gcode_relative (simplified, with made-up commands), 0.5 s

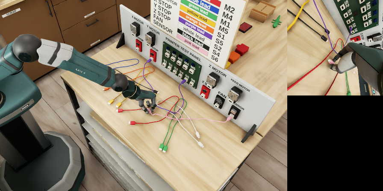R 533 523 16, 33 -10 -94, 30 95 0, 1, tips 15 36 124, 16 60 125, 7 45 64. Base. Camera 1023 33 1009, -45 42 -78, 69 73 -1

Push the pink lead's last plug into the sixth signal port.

G91 G1 X-4.4 Y-7.8 Z13.7 A-0.7 B-1.7 C2.1 S1.8
